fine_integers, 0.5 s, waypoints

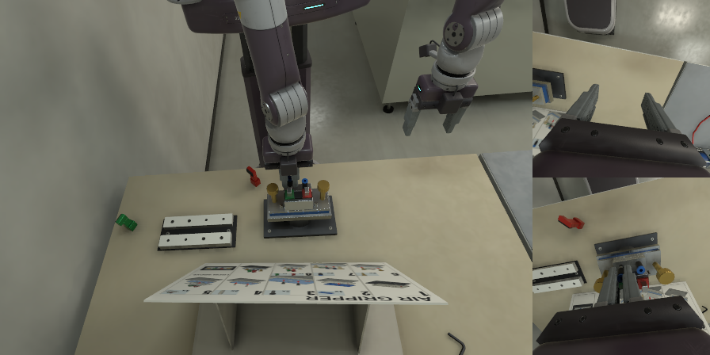R 438 -36 145, -1 0 -100, 11 99 0, 12. L 386 280 192, 1 0 -100, 12 99 0, 76. Base. Camera 837 -75 719, -59 -2 -81, 11 99 -10
43761,-3620,14533,-1657,-31314,19,1241,38590,27972,19228,1819,31306,-16,7583,0,0,0

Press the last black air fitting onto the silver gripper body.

43755,-3632,13884,-1658,-31322,-2,0,38580,27976,19228,1819,31308,2,7583,-1,-5,5
